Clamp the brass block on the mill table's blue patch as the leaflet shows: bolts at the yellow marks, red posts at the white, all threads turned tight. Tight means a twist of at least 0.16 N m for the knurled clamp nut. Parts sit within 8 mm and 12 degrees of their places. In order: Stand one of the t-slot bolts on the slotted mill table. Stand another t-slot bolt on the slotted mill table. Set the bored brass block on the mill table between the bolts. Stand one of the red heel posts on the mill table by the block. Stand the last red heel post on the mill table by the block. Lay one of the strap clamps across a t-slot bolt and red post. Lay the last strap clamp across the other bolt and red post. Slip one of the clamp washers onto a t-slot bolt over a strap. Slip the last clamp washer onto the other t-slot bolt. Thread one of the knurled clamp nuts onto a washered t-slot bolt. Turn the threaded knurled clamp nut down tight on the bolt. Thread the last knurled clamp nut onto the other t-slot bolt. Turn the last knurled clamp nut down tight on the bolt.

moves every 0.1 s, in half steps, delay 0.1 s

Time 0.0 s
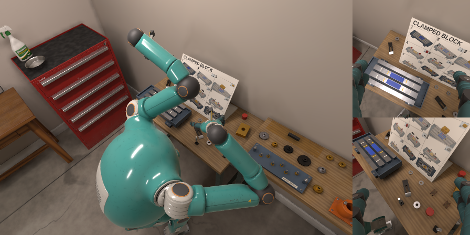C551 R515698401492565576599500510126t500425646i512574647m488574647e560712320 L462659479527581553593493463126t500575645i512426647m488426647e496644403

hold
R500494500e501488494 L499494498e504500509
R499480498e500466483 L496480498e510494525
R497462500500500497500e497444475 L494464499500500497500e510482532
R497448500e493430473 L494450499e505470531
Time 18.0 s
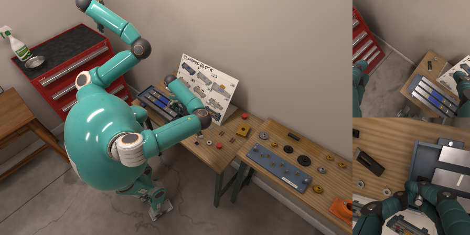C551 R480741454514599492415516550000t500500641i512498643m488498643e507684393 L400635520517581557598493481126t500575645i512426647m488426647e445632459

hold
hold
hold
hold
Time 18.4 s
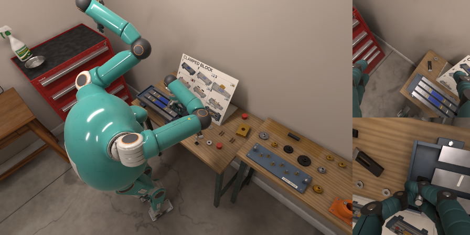C551 R480741454514599492415516550000t500500641i512498643m488498643e507684393 L400635520517580557598493481126t500575645i512426647m488426647e445632459

hold
R498500501499500498500
R496500505498502494500
R493500510
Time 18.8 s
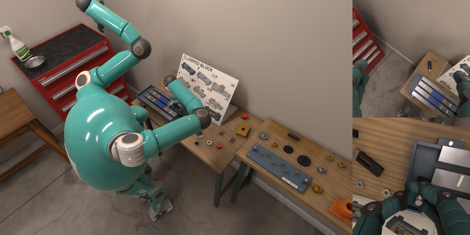C551 R480741455516598491415518550000t500500641i512498643m488498643e506684394 L400635520517580557598493481126t500575645i512426647m488426647e445632459

R490500510
R491500509
R493498507
R495498506
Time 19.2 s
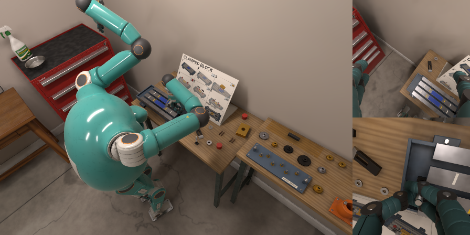C551 R478741456516598491416519550000t500500641i512498643m488498643e505684397 L400635520517580557598493481126t500575645i512426647m488426647e445632459

R497500502
hold
hold
hold
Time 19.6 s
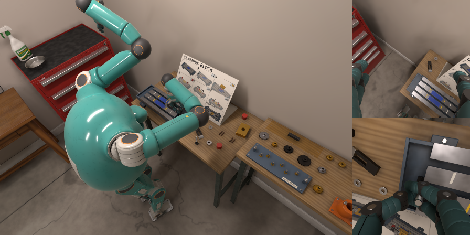C551 R478741457516598491416519550000t500500641i512498643m488498643e504684397 L400635520517581557598493481126t500575645i512426647m488426647e445632459

hold
hold
R486500512
R474500526
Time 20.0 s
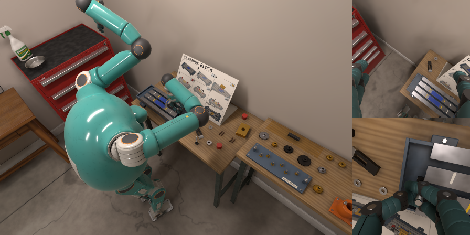C551 R477742458516598491416519550000t500500641i512498643m488498643e504684398 L400635520517580557598493481126t500575645i512426647m488426647e445632459

R462498539
R453498548499500498500
R448500551
R452500546
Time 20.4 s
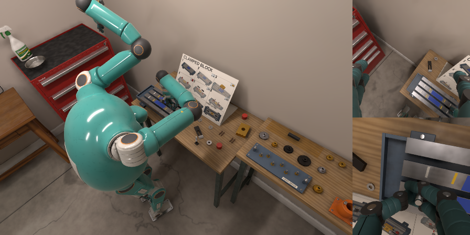C551 R468741467517598490416520550000t500500641i512498643m488498643e495683408 L400635520517580557598493481126t500575645i512426647m488426647e445632459

R462500537
R476496525
R486484512500502500500
R495470503e500464507
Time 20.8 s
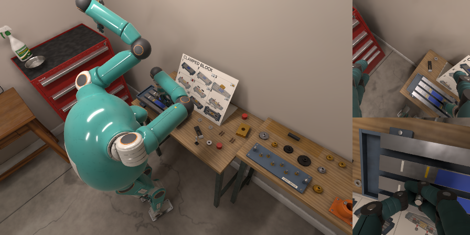C551 R462740473517598489416520551000t500500641i512498643m488498643e488682414 L400635520517581557598493481126t500575645i512426647m488426647e445632459

R500454500e506446505
R502446499e506452501
R500456500e503464500
R500470500e501472502
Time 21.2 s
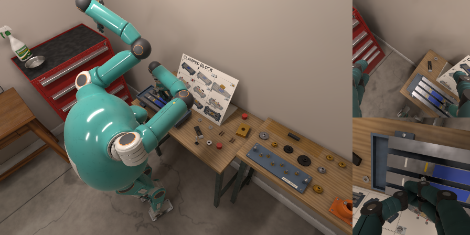C551 R462730473517598490416520551000t500500641i512498643m488498643e489672415 L400635520517580557598493481126t500575645i512426647m488426647e445631459

R500486500
hold
hold
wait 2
Rt500520485i500483490m500483490
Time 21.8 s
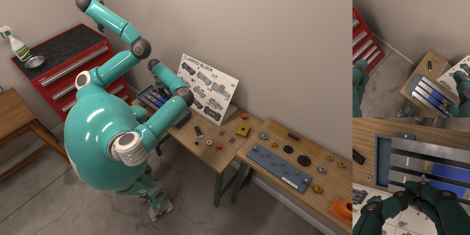C551 R462728473517598490416520551000t500500640i512498642m488498643e489671415 L400635520517580557598493481126t500575645i512426647m488426647e445632459

Ri500484490
Rt500519485m500484490
hold
Ri500485490
Rt500518485m500485490
Ri500486491
Rt500518485m500486491
R504490495499496498500t500514488i500490494m500490493e503486498
R508474487498490497500t500498497i500506500m500505500e510462493
R523464467498482497500t500480503i500523505m500523505e528454478
R541466437495474496500t500473505i500527506m500527506e550450453
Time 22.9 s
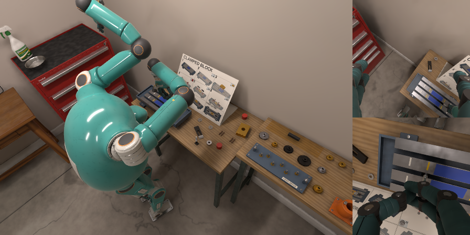C551 R463725471519598490414522546000t500497638i512500642m488500642e492665413 L400635520517581557598493481126t500575645i512426647m488426647e445632459

R556474413492470496500i500524505m500524505e563448433
R561482406492472496500t500489503i500512502m500512502e563462423
R561490406492474496500i500504500m500504500
R561492406491474494500t500501501
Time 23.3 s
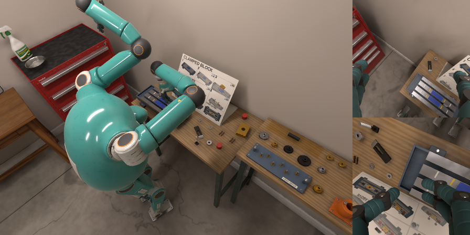C551 R475720453524597490407526527036t500472644i512525648m488526648e506657396 L400635520517581557598493481126t500575645i512426647m488426647e445631459

R561496406489476495500i500499499m500499499
R561498406490478497500t500502500
R561498406492476496500t500501500
R561498406491476494500t500501501i500499500m500499500
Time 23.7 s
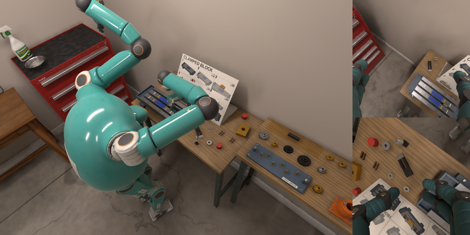C551 R488719432529595490405530507034t500474645i512525647m488525647e516655376 L400635520517581557598493481126t500575645i512426647m488426647e445632459

R561498406489476495500
R562500407489476495500e516484391
R562500404489474495500t500501500
R561498406489474495500i500499500m500499500
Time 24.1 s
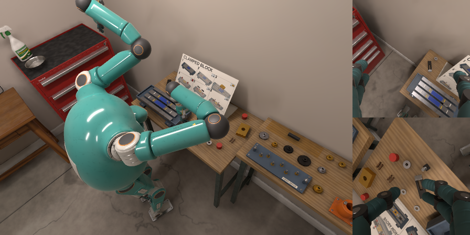C551 R501719412535593490407534488032t500475646i512524647m488524647e519652352 L400635520517581557598493481126t500575645i512426647m488426647e445632459

R561498406487474495500t500501500
R561500406487472495500
R561500406487470495500
R561500406485470493500
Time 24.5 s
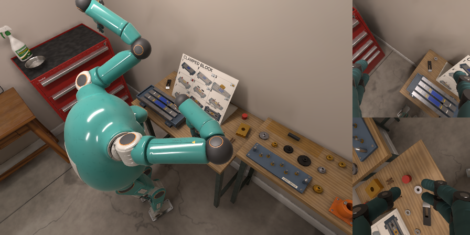C551 R514718392540591489413535466031t500476645i512523647m488523647e515651326 L400635520517581557598493481126t500575645i512426647m488426647e445632459

R561500406485470493500
R562500404483468493500
R559500404481468494500
R558498405481468494500
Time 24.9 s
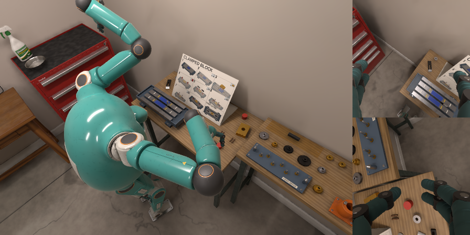C551 R528718371547588489425533443031t500476645i512523647m488523647e502648303 L400635520517581557598493481126t500575645i512426647m488426647e445632459

R558496402483468493500
R558496402483470493500
R555496402480470492500
R553496401480472492500
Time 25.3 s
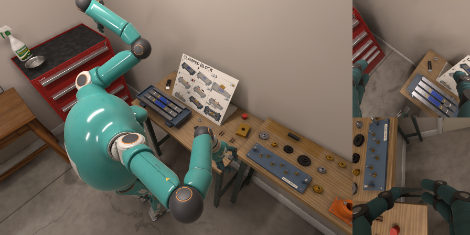C551 R540718350553584489441527424031t500476645i512523647m488523647e485644288 L400635520517580557598493481126t500575645i512426647m488426647e445632459

R552494400481472494500
R550492398481474494500e436486469
R541492412482478496500
R526494440488484496500
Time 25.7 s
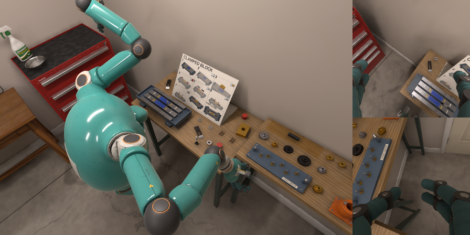C551 R551716329559580488459518411031t500476645i512523647m488523647e472641282 L400635520517580557598493481126t500575645i512426647m488426647e445631459

R517500461492490499500e485478503
R516500467493492497500e493456517
R516498467493492497500e497446527
R515498465493492497500e499448530
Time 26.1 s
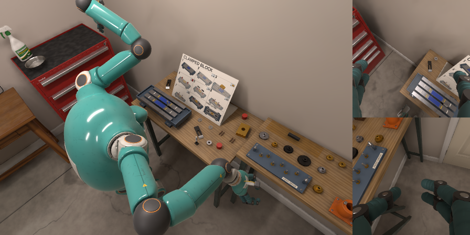C551 R555716320561578488467512407031t500476645i512523647m488523647e469633285 L400635520517581557598493481126t500575645i512426647m488426647e445632459

R519506457492490499500e504452534
R528516436485482496500e510462535
R527524434482480496500e516480526
R518530456486484498500e518498512
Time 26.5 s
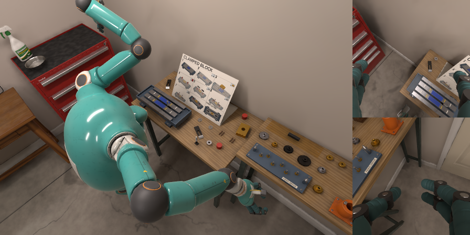C551 R561718309564576488477505403030t500476645i512523647m488523647e472625291 L400635520517581557598493481126t500575645i512426647m488426647e445632460

R506524481492490499500e515506504
R501514494
hold
hold
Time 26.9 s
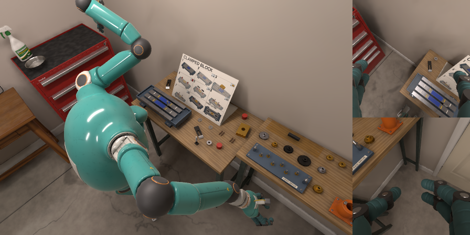C551 R562722305566574489483500401030t500476645i512523647m488523647e474626292 L400635520517581557598493481126t500575645i512426647m488426647e445632459

hold
hold
L500500500501500502500
L498498501503502505500
L500496503506504505500e502508503
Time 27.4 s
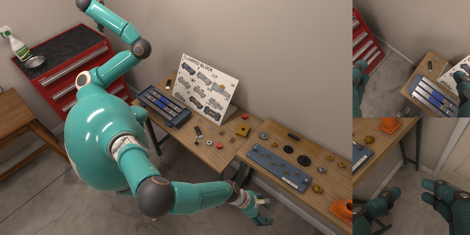C551 R562722305566574488483500401030t500476645i512523647m488523647e474626292 L400635520516580558598495481126t500575645i512426647m488426647e445632459

L500492503509506509500
L498490504512508514500e505514507
L498490504514510517500e506520513
L498488504517512520500e508524514
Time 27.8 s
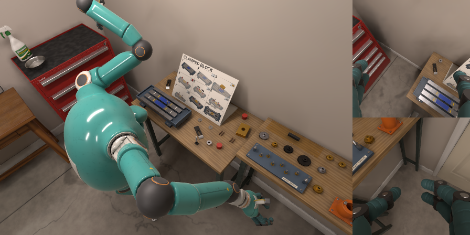C551 R562722305566574488483500401030t500476645i512523647m488523647e474626292 L400633521512576563597505475126t500575645i512426647m488426647e446635461

L498484504517514524500e507524510
L500482503520514528500e508530511
L501480502523516533500e509534513
L504478502524518537500e509538513
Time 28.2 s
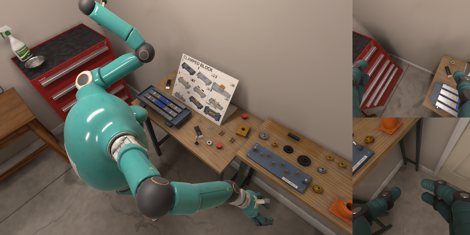C551 R562722305566574488483500401030t500476645i512523647m488523647e474626292 L399628521504568574590529468126t500575645i512426647m488426647e448641463

L507474500524520541500e508540514
L509470496526520548500e508542514
L515474494527522552500e508550514
L521472492528522556500e508552514
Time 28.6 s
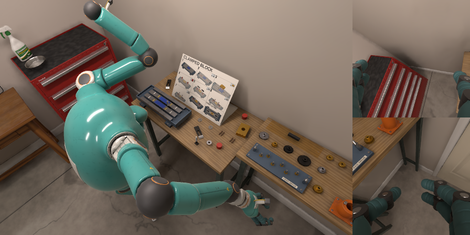C551 R562722305566575488483500401030t500476645i512523647m488523647e474626292 L401622521495552585568564464126t500575645i512426647m488426647e450651466

L525468487530522562500e503554515
L534472486527522569500e503562515
L539470479528522574500e501560512
L549474475528522578500e499566513
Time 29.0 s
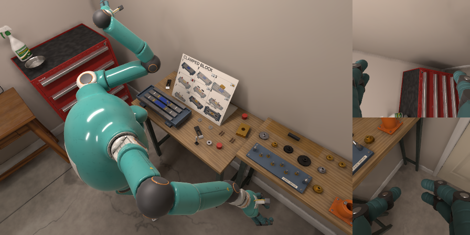C551 R562721305566574488483500401030t500476645i512523647m488523647e473626291 L408615518490529595522594474126t500575645i512426647m488426647e450663469

L560480470530520584500e496572512
L566484465531520588500e494572509
L574492460532518593500e490574507
L583498451533516595500e486576505
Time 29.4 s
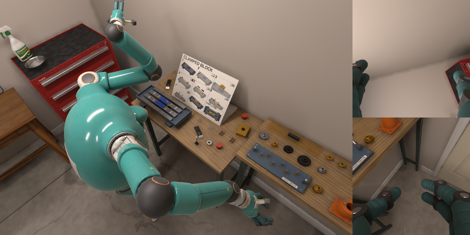C551 R562722305566574488483500401030t500476645i512523647m488523647e474626292 L422611511494500600457590498126t500575645i512426647m488426647e449679471

L591510445535516598500e481578504
L595522440536514599500e478578503
L600536434538514603500e474580499
L613550427542518608500e471580494
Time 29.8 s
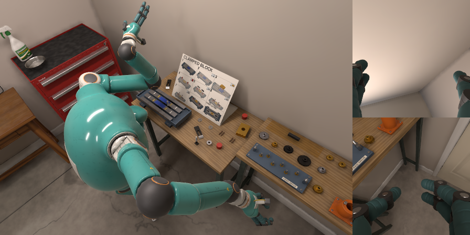C551 R562722305566574488483500401030t500476645i512523647m488523647e474626292 L443614497515475596409534523126t500575645i512426647m488426647e444696472

L630564420544530606500e469576490
L640574421537542597500e472562485
L633572428526550578500e483542483
L615566433514552561500e491526484
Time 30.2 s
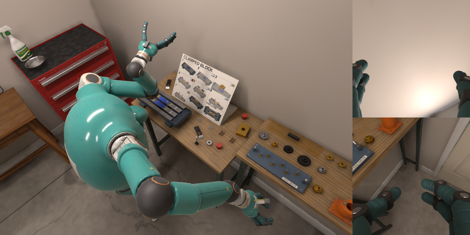C551 R562721305566574488483500401030t500476645i512523647m488523647e474626291 L472628480558475578421461547126t500575645i512426647m488426647e439709469

L602568430508552553500e494518485
L588566420505554545500e495512486
L580564409502556538500e497508492
L574560394496558532500e503498498
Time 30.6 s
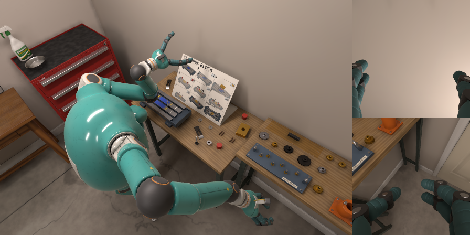C551 R562722305566574488483500401030t500476645i512523647m488523647e474626292 L493644462588497547462436567126t500575645i512426647m488426647e438713466

L566554382486554525500e508484504
L559554375475550523500e512472514
L548556380465540523500e517464520
L538558395460530526500e516460523
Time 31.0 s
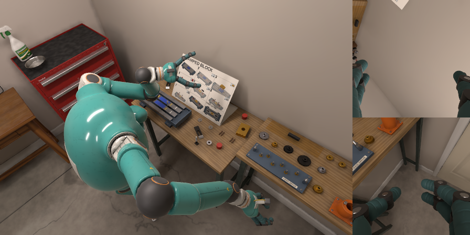C551 R562722305566574488483500401030t500476645i512523647m488523647e474626292 L506657435598518512500445583126t500575645i512426647m488426647e440708468

L528560412459520529500e515458521
L520562425459512532500e513456522
L514566436458506534500e512458521
L507564451462500537500e511458519
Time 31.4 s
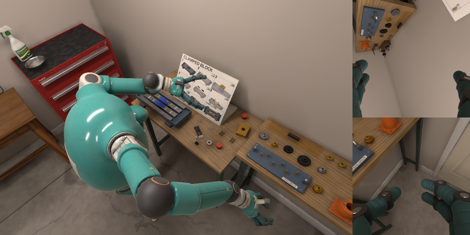C551 R562722305566574488483500401030t500476645i512523647m488523647e474626291 L510671417591541494519473594126t500575645i512426647m488426647e443700473

L501566460465494537500e510458517
L498564470466488539500e509460516
L495562479469484539500e508462514
L492558486472480537500e506462513
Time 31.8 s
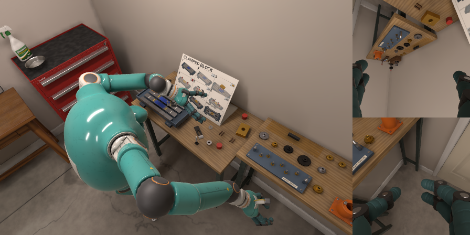C551 R562722305566574488483500401030t500476645i512523647m488523647e474626291 L510686410577563487515502599126t500575645i512426647m488426647e445691476

L490554493474476536500e506464513
L487548499475474535500e505466511
L488544504479472532500e503470510
L489536505482472530500e503470508
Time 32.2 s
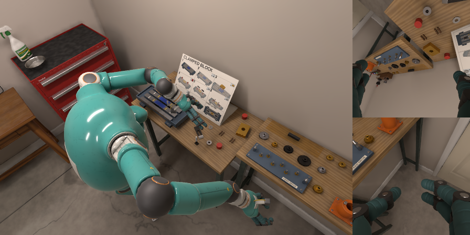C551 R562721305566574488483500401030t500476645i512523647m488523647e474626292 L507697409561578488492521597126t500575645i512426647m488426647e446684479

L487532506484472529500e503472508
L487530509484470526500e501474509
L488524511487472524500e500476507
L490520510488474521500e499478506
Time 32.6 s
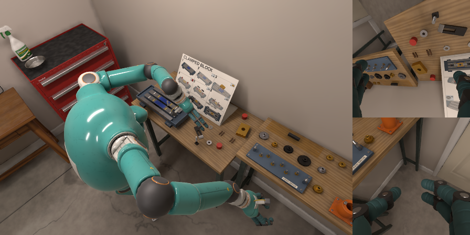C551 R562721305566574488483500401030t500476645i512523647m488523647e474626292 L504704411547588490467528590126t500575645i512426647m488426647e446678480

L490518510489476520500e499482506
L493512510492478516500e501482504
L493510507494480512500e501486504
L495508506495484511500e501488502
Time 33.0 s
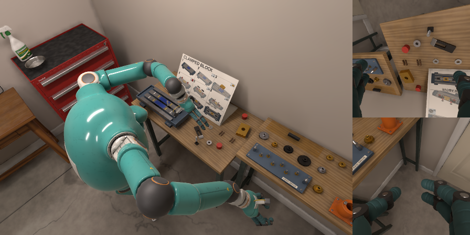C551 R562722305566574488483500401030t500476645i512523647m488523647e474626292 L502707413538592491449529581126t500575645i512426647m488426647e446675481

L496506505497486510500e501490502
L496506505497490507500
L497504502498494504500
Le498494501
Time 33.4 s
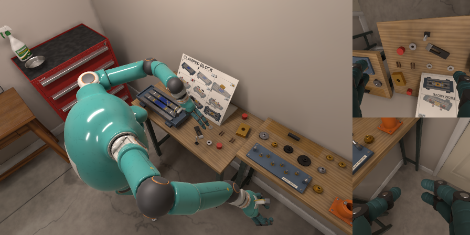C551 R562722305566574488483500401030t500476645i512523647m488523647e474626292 L501708414533594492441527576126t500575645i512426647m488426647e446674481

hold
hold
hold
hold
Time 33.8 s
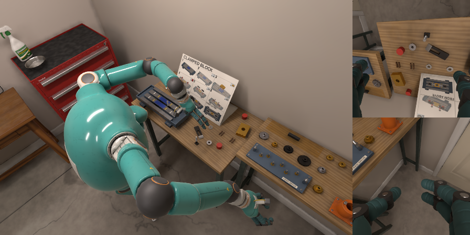C551 R562722305566574488483500401030t500476645i512523647m488523647e474626292 L501709414533594492441527576126t500575645i512426647m488426647e446673481

L500490500500500503500t500492500i500508500m500508500
L500484500501500504500t500488500i500512500m500512500
L502502499503500508500t500489500i500511500m500511500
L502530499504500512500t500491500i500511500m500511500
L503562500504500519500t500493500i500511500m500511500
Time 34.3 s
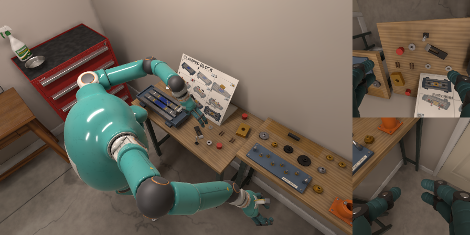C551 R562721305566574488483500401030t500476645i512523647m488523647e474626291 L501708414529595493440524576108t500563646i512438647m488438647e447673479

L503582500506500525500t500494500i500511500m500511500
L503592500506500530500t500494500i500511500m500511500
L502592499508500529500t500494500i500511500m500511500
L502586499506500523500t500493500i500511500m500511500
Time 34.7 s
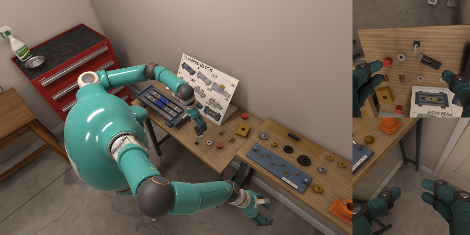C551 R562722305566574488483500401030t500476645i512523647m488523647e474626292 L501726414510599497437509577086t500555646i512452647m488452647e449680472

L500574500503500515500t500492500i500511500m500511500
R500500500 L501552502502498506500t500491500i500512500m500512500
L500532500501498502500t500491500i500512500m500512500
L500514500501500502500t500491500i500512500m500512500
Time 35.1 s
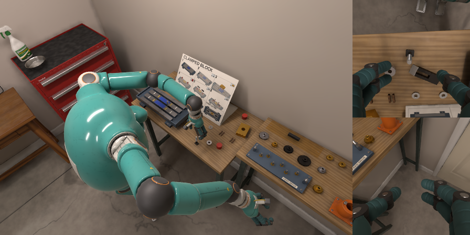C551 R562722305566574488483500401030t500476645i512523647m488523647e474626292 L501740414500600500436500577063t500545646i512465647m488465647e449685467

Lt500491500i500512500m500512500
L500500500t500489500i500506500m500506500
Lt500488500i500505500m500505500
Lt500487499
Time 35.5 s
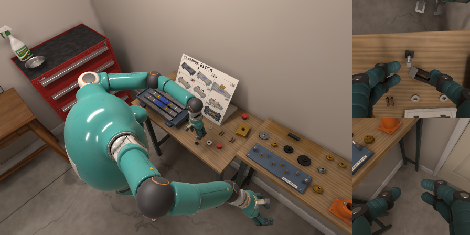C551 R562722305566574488483500401030t500476645i512523647m488523647e474626291 L501741414499600500436500577040t500534646i512477647m488477647e449686467

Lt500495499i500505499m500505499
Lt500487495i500512496m500512496
Lt500497499i500502499m500502499
L500502500t500490497i500505498m500505498
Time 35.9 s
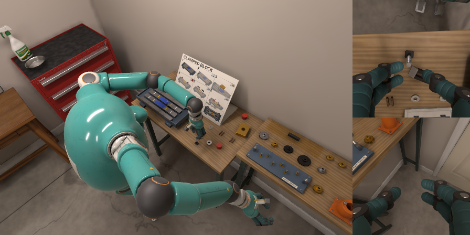C551 R562722305566574488483500401030t500476645i512523647m488523647e474626291 L501741414500600500436500577019t500521643i512485645m488485645e449686467

L495512496499502498500t500503502i500494502m500494502
L493524493t500503502
L493538493500502500500
L495546496
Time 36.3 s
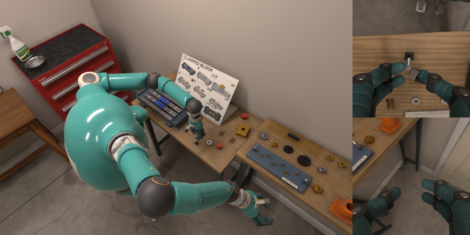C551 R562722305566574488483500401030t500476645i512523647m488523647e474626291 L500744413500600499437501578023t500521645i512481646m488481646e448688467

L497546500
L500540500i500499500m500499500
L500530500
L500520500
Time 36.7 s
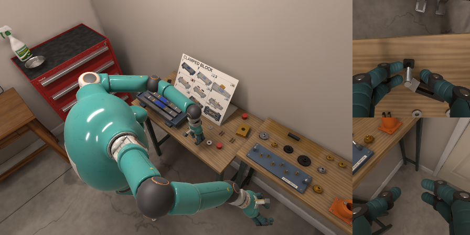C551 R562722305566574488483500401030t500476645i512523647m488523647e474626292 L500754413500600500437500578026t500522645i512479647m488479647e447693466

L500508500
hold
Lt500496500i500504500m500504500
Li500505500m500505500
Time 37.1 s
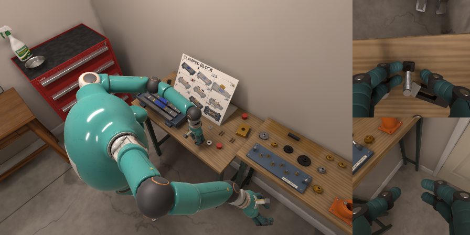C551 R562722305566574488483500401030t500476645i512523647m488523647e474626291 L500755413500600500437500578025t500521645i512480647m488480647e447693466

L500500500t500495500i500505500m500505500
Lt500495500i500505500m500505500
Lt500495500i500505500m500505500
Lt500495500i500505500m500505500
